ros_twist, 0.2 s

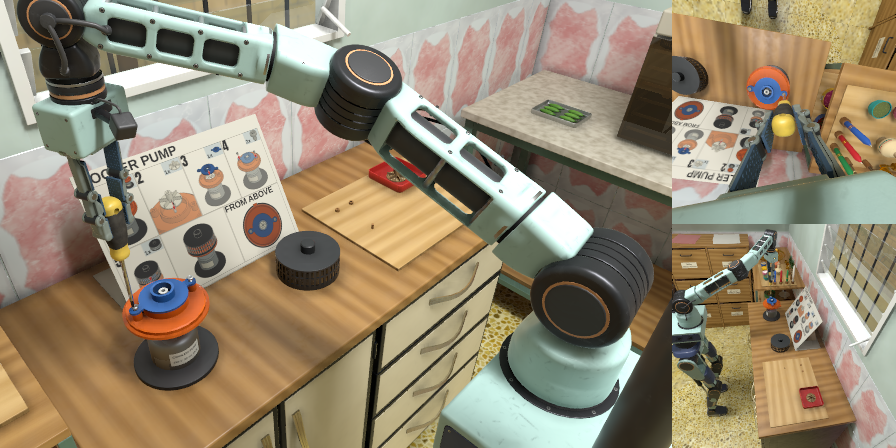R 575 316 1188, 1 0 -100, -40 92 -1, 32. Base. Camera -81 547 1637, 56 -59 -59, -71 -70 3

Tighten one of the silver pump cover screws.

twist: {linear: {x: -0.004, y: -0.003, z: -0.025}, angular: {x: 0.00, y: 0.00, z: -0.96}}
gripper: {position: 0.023}
cmd_vel: {linear: {x: 0.000, y: 0.000}, angular: {z: 0.00}}
